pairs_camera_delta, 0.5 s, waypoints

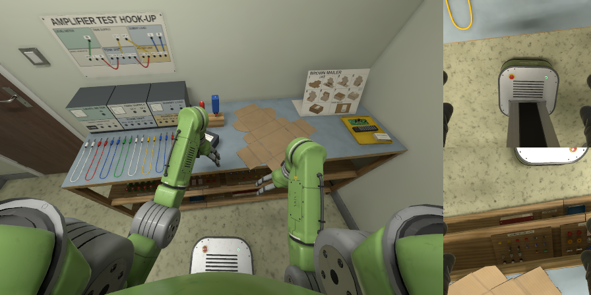R 219 166 603, 0 58 81, -100 -1 1, 126, tips 18 -74 147, 18 74 147, -18 74 147, -18 -74 147. L -88 60 679, 0 58 81, 100 1 -1, 126, tips 18 74 147, 18 -74 147, -18 -74 147, -18 74 147. Base. Camera 778, 0 -58 -81

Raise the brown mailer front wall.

R: position x=+1 y=+0 z=+0 rotation rx=+0.0 ry=+0.0 rz=+0.0 | L: position x=+1 y=+0 z=+1 rotation rx=+0.0 ry=-0.1 rz=+0.0 | base forward=+22 left=-59 turn_left=+1.1
